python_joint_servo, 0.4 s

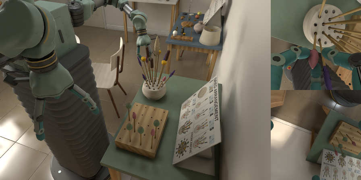R joints 118 53 -92 107 -115 130 99, 431 -281 498, 0 0 -100, 0 100 0, 142, tips 0 -82 147, 71 41 147, -71 41 147. L joints 78 98 -101 119 -104 55 -23, 346 451 228, 31 -26 -91, 84 -37 39, 24, tips 0 20 147, 17 -10 147, -17 -10 147. Torso joints 481. Base. Camera 761 -485 862, -36 66 -66, 89 45 -4
right.servo_j([2.055, 0.922, -1.613, 1.869, -2.009, 2.276, 1.735])
right.gripper.move(0.142)
right.move_thumb(0.000, -0.082, 0.147)
right.move_index(0.071, 0.041, 0.147)
right.move_middle(-0.071, 0.041, 0.147)
left.servo_j([1.370, 1.711, -1.759, 2.071, -1.823, 0.958, -0.394])
left.gripper.move(0.024)
left.move_thumb(0.000, 0.020, 0.147)
left.move_index(0.017, -0.010, 0.147)
left.move_middle(-0.017, -0.010, 0.147)
torso.move(0.481)
base.move(0.000, 0.000, 0.000)

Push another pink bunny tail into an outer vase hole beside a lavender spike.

right.servo_j([2.057, 0.922, -1.614, 1.868, -2.008, 2.278, 1.733])
left.servo_j([1.439, 1.811, -1.652, 2.131, -1.802, 1.190, -0.562])
left.gripper.move(0.030)
left.move_thumb(0.000, 0.023, 0.147)
left.move_index(0.020, -0.011, 0.147)
left.move_middle(-0.020, -0.012, 0.147)
